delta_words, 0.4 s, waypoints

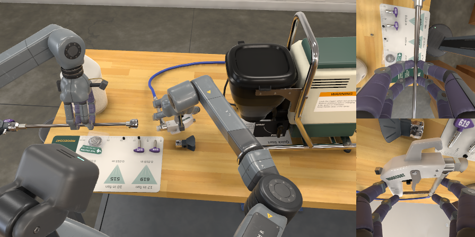R -37 991 953, -12 80 58, -98 0 -20, 121, tips 22 -72 176, 22 69 177, -22 51 177, -22 -52 177. L -315 861 773, 0 98 -18, 0 -18 -98, 3, tips 22 11 175, 22 -11 175, -22 -12 175, -22 10 175. Camera 1090, -2 74 67, 100 2 0

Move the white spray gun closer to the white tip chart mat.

R right 10 near 100 cw 11 close 42t500523500i500470498m500487498r500514498 L up 2 tipaway 0 close 3t500470483i500543472m500543470r500460474
